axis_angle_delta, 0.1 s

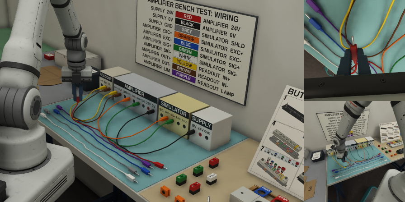R 522 88 89, 0 0 -100, 45 -89 0, 11. Base. Camera -719 -658 700, 86 31 -40, 35 -94 4

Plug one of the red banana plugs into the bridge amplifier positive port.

position: -0.2 -4.4 0.0; rotation: 0.00 0.03 -1.00 9.5; gripper: 0.0
